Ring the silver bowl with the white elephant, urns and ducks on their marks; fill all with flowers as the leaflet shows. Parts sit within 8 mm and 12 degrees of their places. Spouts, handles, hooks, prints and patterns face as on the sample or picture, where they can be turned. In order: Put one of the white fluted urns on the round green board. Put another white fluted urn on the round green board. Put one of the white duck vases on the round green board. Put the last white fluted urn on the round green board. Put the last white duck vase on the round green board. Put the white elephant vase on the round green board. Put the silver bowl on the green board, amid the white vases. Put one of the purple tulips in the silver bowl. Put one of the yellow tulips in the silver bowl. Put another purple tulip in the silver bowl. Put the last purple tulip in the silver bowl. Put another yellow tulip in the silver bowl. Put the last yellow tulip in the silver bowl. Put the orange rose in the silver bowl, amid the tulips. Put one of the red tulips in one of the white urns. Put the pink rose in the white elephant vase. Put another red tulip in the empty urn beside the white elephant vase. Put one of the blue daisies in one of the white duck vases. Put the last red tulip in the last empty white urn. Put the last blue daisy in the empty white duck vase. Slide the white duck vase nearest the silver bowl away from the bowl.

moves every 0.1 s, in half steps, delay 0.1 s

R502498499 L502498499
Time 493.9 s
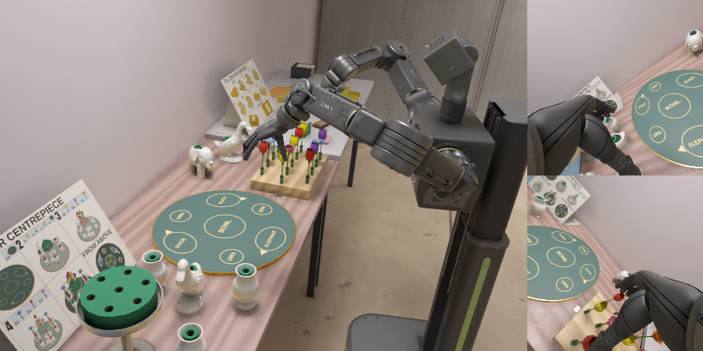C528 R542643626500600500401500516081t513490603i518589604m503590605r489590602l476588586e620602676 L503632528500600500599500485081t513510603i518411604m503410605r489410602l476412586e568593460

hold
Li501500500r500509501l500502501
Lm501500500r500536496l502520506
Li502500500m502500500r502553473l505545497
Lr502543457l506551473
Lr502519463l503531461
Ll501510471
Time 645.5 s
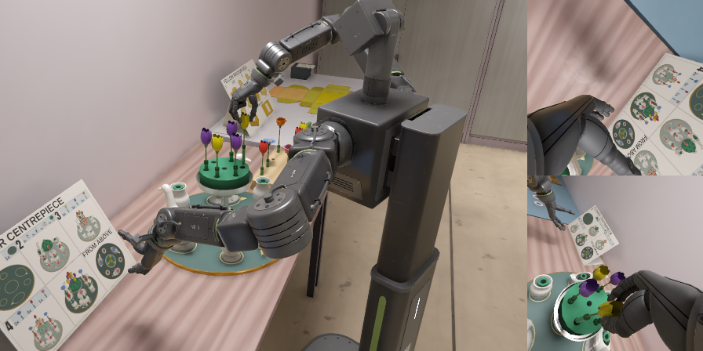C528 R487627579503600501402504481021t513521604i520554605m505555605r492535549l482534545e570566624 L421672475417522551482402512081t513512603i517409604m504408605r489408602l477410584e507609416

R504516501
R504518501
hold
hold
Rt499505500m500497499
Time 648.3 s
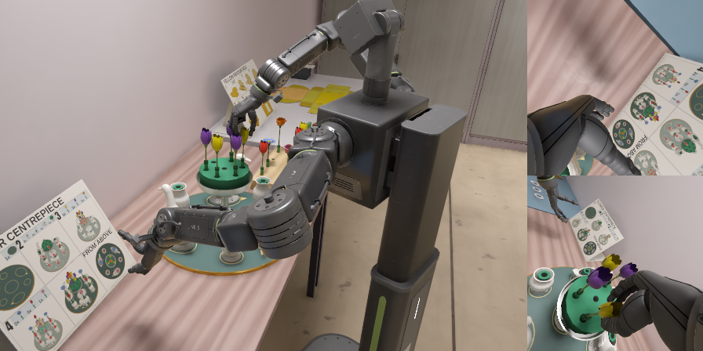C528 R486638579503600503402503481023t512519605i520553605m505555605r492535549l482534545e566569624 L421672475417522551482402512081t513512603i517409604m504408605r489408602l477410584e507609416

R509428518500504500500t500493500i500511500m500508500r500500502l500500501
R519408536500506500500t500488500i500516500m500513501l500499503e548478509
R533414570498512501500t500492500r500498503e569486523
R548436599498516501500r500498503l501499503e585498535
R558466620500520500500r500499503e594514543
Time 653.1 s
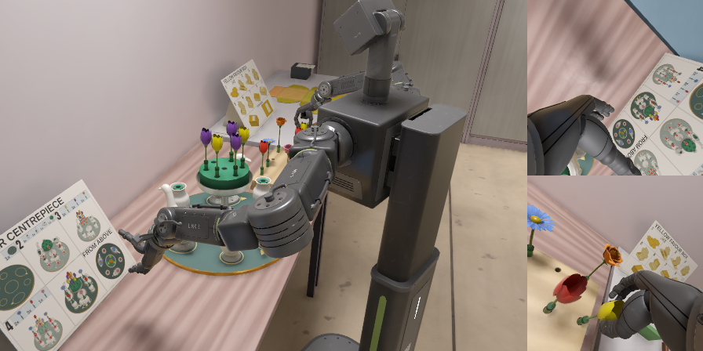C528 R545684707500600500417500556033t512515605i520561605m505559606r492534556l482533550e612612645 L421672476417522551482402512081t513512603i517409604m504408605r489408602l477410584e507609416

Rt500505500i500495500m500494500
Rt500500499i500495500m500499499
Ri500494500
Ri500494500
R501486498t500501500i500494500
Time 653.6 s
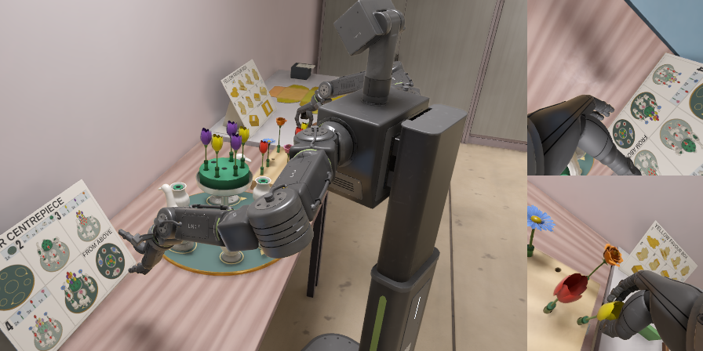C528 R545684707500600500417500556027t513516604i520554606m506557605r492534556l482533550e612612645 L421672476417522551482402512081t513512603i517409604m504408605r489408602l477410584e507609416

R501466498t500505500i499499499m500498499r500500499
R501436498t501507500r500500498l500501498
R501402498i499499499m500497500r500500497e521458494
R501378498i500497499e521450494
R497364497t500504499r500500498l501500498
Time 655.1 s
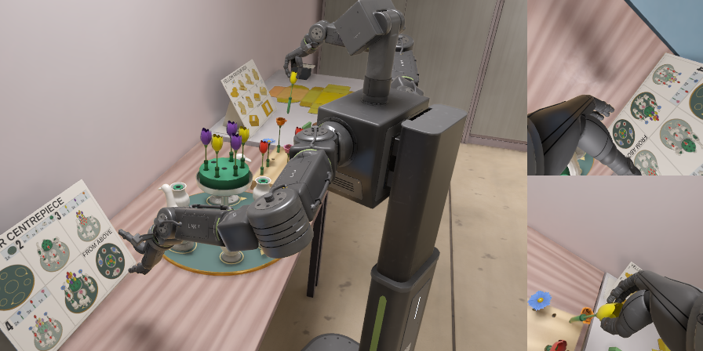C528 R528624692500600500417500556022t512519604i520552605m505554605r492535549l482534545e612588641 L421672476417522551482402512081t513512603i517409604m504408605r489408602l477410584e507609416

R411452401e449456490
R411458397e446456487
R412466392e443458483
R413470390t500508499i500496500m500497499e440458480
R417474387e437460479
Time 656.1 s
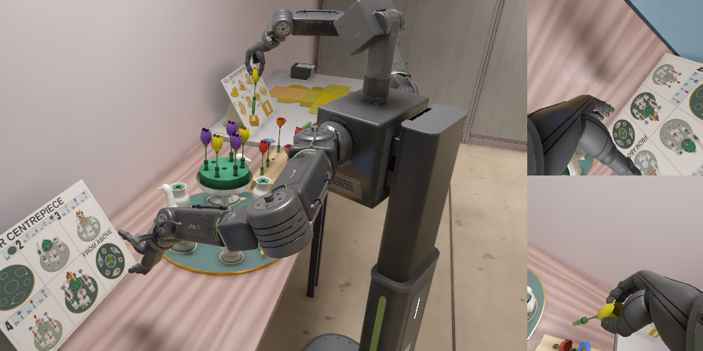C528 R492611648500600500417500556020t512520605i520551606m505554605r492535549l482534545e589571634 L421672475417522551482402512081t513512603i517409604m504408605r489408602l477410584e507609416

R432498376e427470457
R436504375e426474453
R440508374e427476449
R444514373e425480445
R446520372i499496498m500496498e425486443
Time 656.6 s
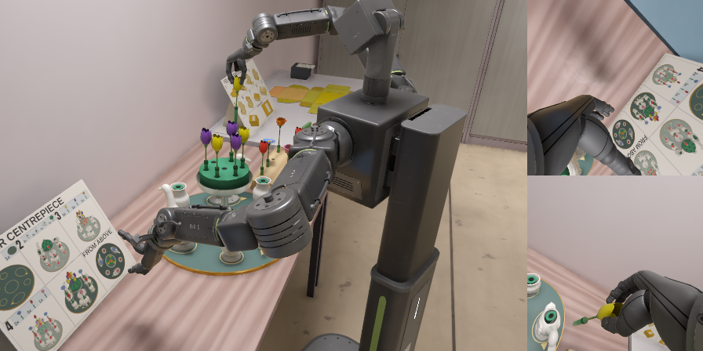C528 R477612622500600500417500556020t512520605i520551606m505553605r492535549l482534545e573564625 L421672475417522551482402512081t513512603i517409604m504408605r489408602l477410584e507609416

R450528373e426490438
R455538374
R460548376
R465550387
R473548408
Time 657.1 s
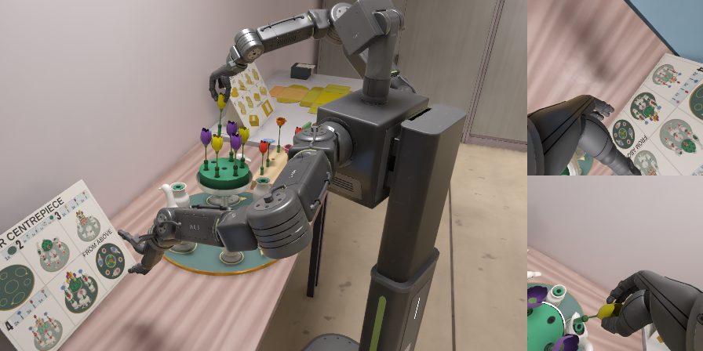C528 R467619597500600500417500556019t512520605i520550605m505553605r492535549l482534545e558562612 L421672475417522551482402512081t513512603i517409604m504408605r489408602l477410584e507609416

R483536434e459506460
hold
R500508485t501506499m500498500
Rt501505499i499498500
Rr499500501l500500501
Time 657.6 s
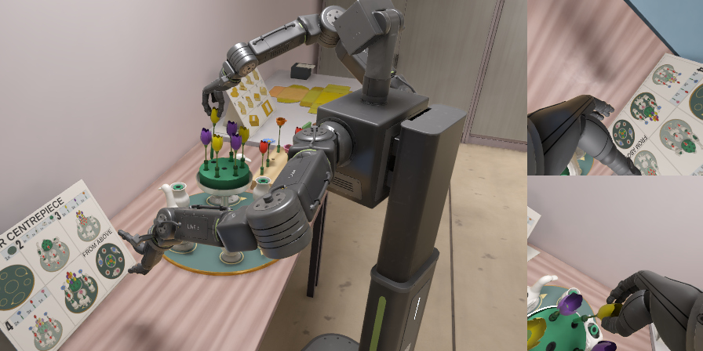C528 R463625586500600500417500556019t512520605i520550605m505553605r492535549l482534545e551563605 L421672475417522551482402512081t513512603i517409604m504408605r489408602l477410584e507609416

hold
Ri500497499r500500501
hold
R504498501
R507498502
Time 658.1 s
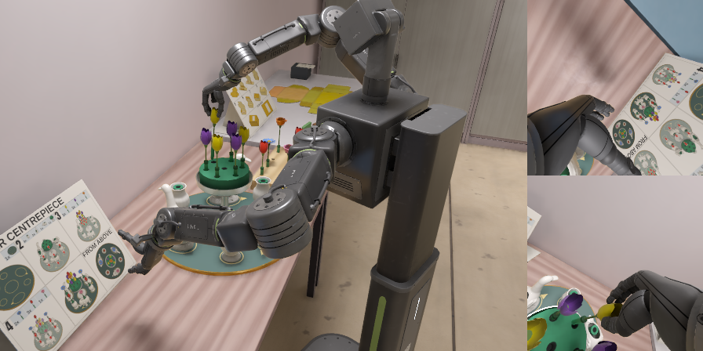C528 R463625586500600500417500556019t512520605i520551606m505553605r492535550l482534546e550564605 L421672475417522551482402512081t513512603i517409604m504408605r489408602l477410584e507609416

hold
hold
hold
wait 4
R495500504503500495500
R490504507505500490500
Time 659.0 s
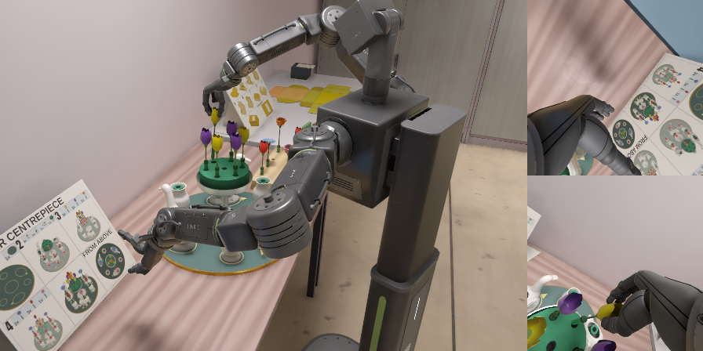C528 R464625586500600500417500556019t512520605i520551606m505553605r492535550l482534546e551563605 L421672475417522551482402512081t513512603i517409604m504408605r489408602l477410584e507609416

R490508507
R495510504
R501512502
R504514501
R504516501
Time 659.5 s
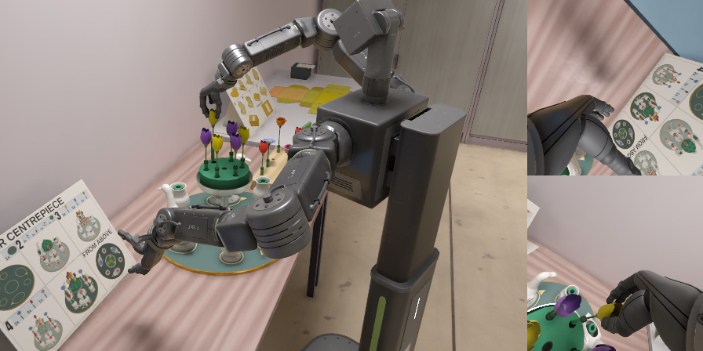C528 R462627587505600502417503556020t512520605i520551606m505553605r492535550l482534546e548565604 L421672475417522551482402512081t513512603i517409604m504408605r489408602l477410584e507609416

R504518501
hold
hold
hold
hold
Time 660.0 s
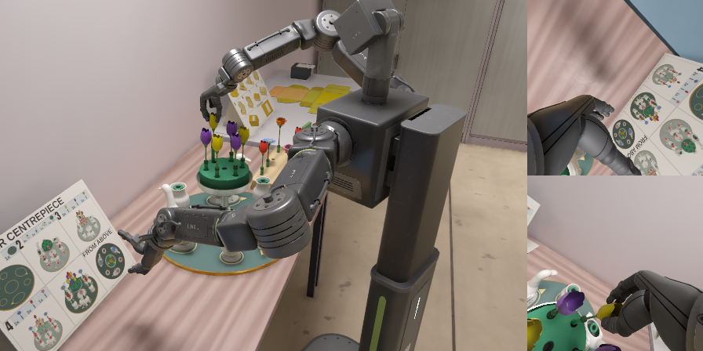C528 R462630587505600502417503556020t512520605i520551606m505553605r492535550l482534546e547566604 L421672475417522551482402512081t513512603i517409604m504408605r489408602l477410584e507609416

R504508501
R502518501501500498500
R502526501e487524506
R502530499e486528510
R504532499
R504530499m500497498
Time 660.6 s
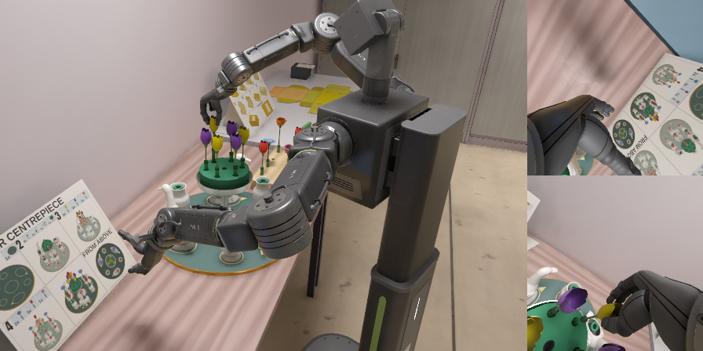C528 R462633587506600503417503556019t512520605i520551605m505553605r492535550l482534546e546569605 L421672475417522551482402512081t513512603i517409604m504408605r489408602l477410584e507609416

R504526501t501507498i499497499
R504520499t501509498i499495499m500495499r500500499l500500499
R502512499t500506499i500496500m500497500
Rt500506499i500496499l501500500
R502506501t501507499m500497499
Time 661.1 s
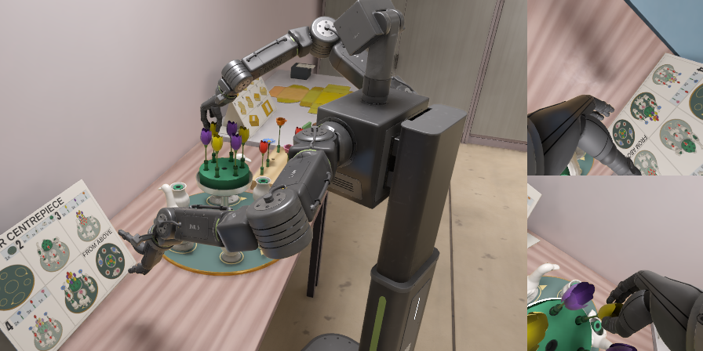C528 R462638587506600503417503556018t512520604i520550606m505552605r492535550l482534545e545571606 L421672475417522551482402512081t513512603i517409604m504408605r489408602l477410584e507609416

Rt501508499i499497499
Rm500497499
Rl500500499
Rt501504499i500498499m500498499
R504502501t500499500i500499500m500499500l500500501
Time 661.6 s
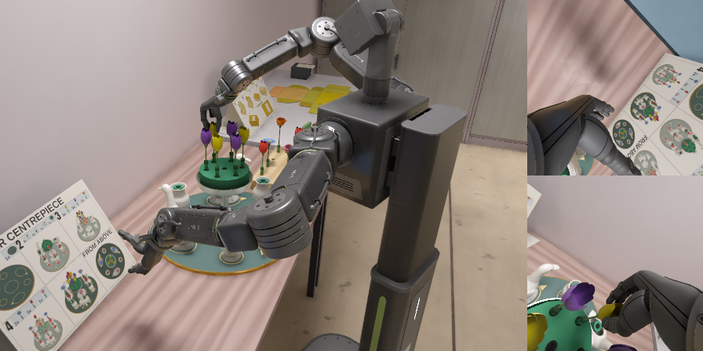C528 R462638587506600503417503556018t512520604i520549605m505552605r492535549l482534545e545572606 L421672475417522551482402512081t513512603i517409604m504408605r489408602l477410584e507609416

Ri500501500m500501500l500500501
R504500499t500498500i500502500m500502500
R504490499t500498500i500503500m500503500
R504472501t500497500i500504500m500503500
R504444507t501493500i500513500m500510501r500500502l500500501
R509414518t501489500i500518500m500514501l501499502
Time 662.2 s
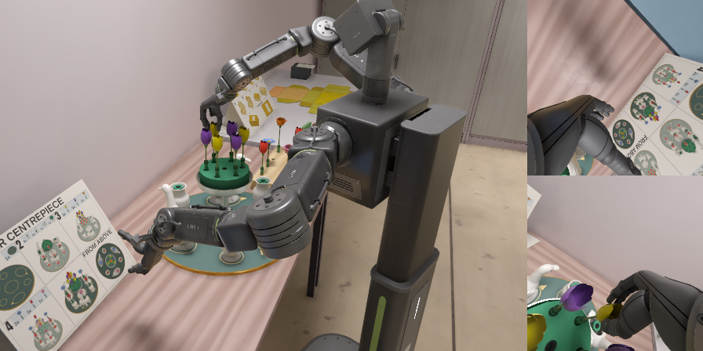C528 R462636587506600503417503556026t512516604i520553605m505556605r492535549l482534545e545571606 L421672475417522551482402512081t513512603i517409604m504408605r489408602l477410584e507609416

R521406542501498502500t501485500i500520500m500518500l500499503e541468519
R537418570499496502500t500484500i500518500m500518500r500500502l500499502e558472541
R552444599499494502500t500490500l500499502e572482560
R561468615499494502500t500497500r500500502l500500501e580496572
R566488625500494500500l500500501e583508576
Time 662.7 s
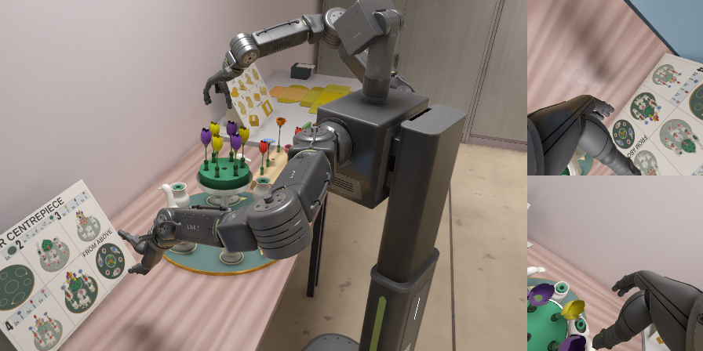C528 R467621599504600502416502554070t512497605i521580606m505580605r492535553l482533549e554566612 L421672475417521551482402512081t513512603i517409604m504408605r489408602l477410584e507609416

R566502625500494500500r500500502e582516574
R568510624500492500500e583524569
R567516622499492502500l501500501e582530566
R568522624r500499501e580536560
R566526625501494502500e577540555
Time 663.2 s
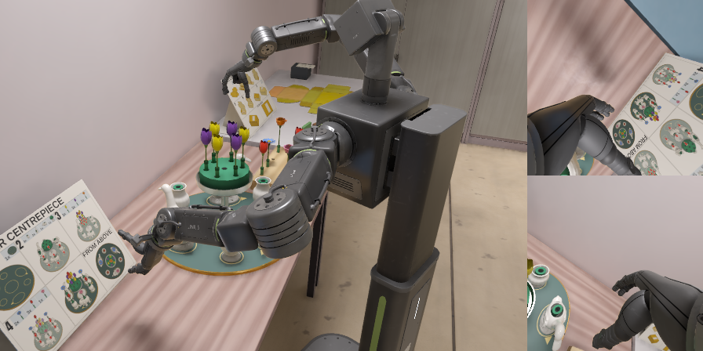C528 R480622625503600502413502550070t512498605i520580606m505581605r492535555l482533550e572569627 L421672475417522551482402512081t513512603i517409604m504408605r489408602l477410584e507609416

R565532623500494500500e572544548
R565536621500492500500e569546542
R564540619e565548537
R564542619501494502500e562548532
R564546619499494502500
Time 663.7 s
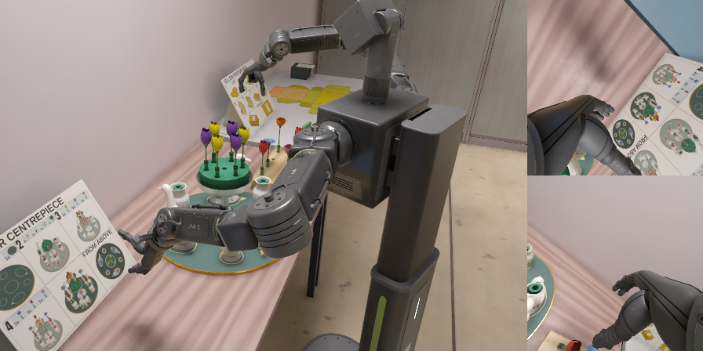C528 R493629650503600501411502545070t512498605i520580606m505581605r492534556l482533550e587578637 L421672475417522551482402512081t513512603i517409604m504408605r489408602l477410584e507609416

R564550619501492502500
R563556615
R563560615501494502500
R560562612501494502500e523552516
R560564612501494502500e516548512
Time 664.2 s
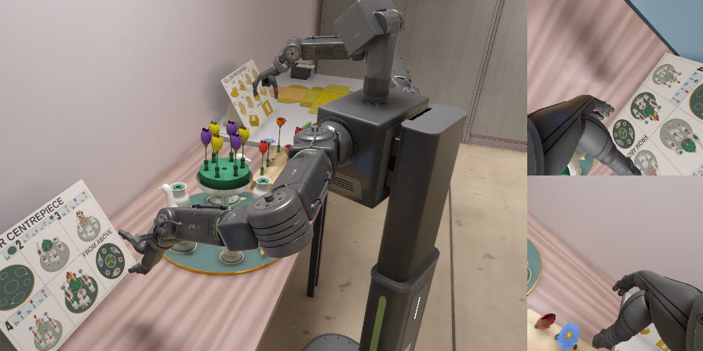C528 R505640674501600501409501541070t512498605i520580606m505581605r492534556l482533550e597589643 L421672475417522551482402512081t513512603i517409604m504408605r489408602l477410584e507609416

R559568610500494500500
R558574606500494500500
R555580601501492502500
R550588594501492502500
R544588579501494502500
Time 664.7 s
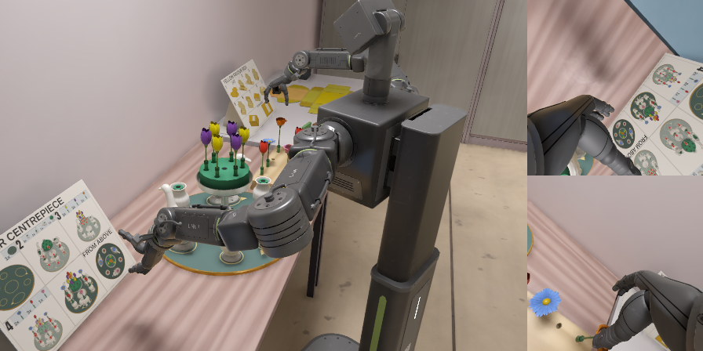C528 R516655696500600500407501536070t512498605i520580606m505581605r492534556l482533550e599601645 L421672476417522551482402512081t513512603i517409604m504408605r489408602l477410584e507609416

R535582561
R524562539501496502500
R514536519
hold
R504502499502500499500
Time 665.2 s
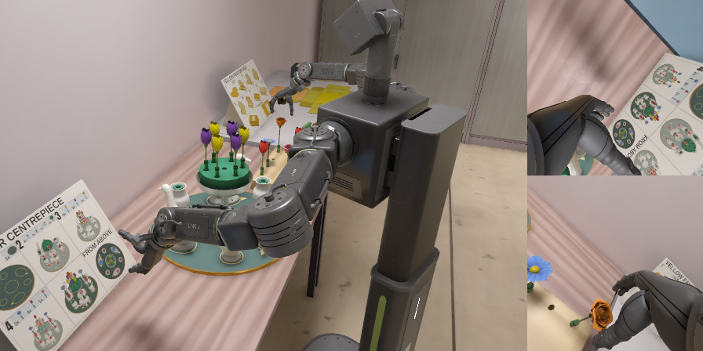C528 R522668706499600499406500533070t512498605i520580606m505581605r492534556l482533550e593612646 L421672476417522551482402512081t513512603i517409604m504408605r489408602l477410584e507609416

R501500498
hold
R502502499t500501500i499498500m500497500
R500522500t500504500i499496500m500495500
R499542502i500496500
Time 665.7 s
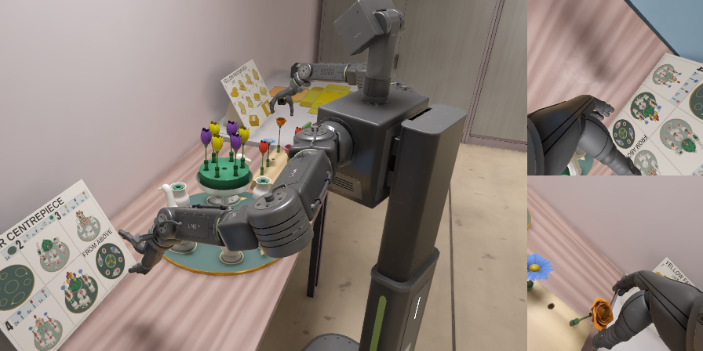C528 R522669706500600500406500533068t512499605i520579606m505579605r492534556l482533550e593612645 L421672476417522551482402512081t513512603i517409604m504408605r489408602l477410584e507609416

R496552501t500503500i500496500m500495500
R498548501t500503500i500496500m500495500
R500532500t500503500i500496500m500495500
Rt500503500i500496500m500495500
Rt500503500i500496500m500495500
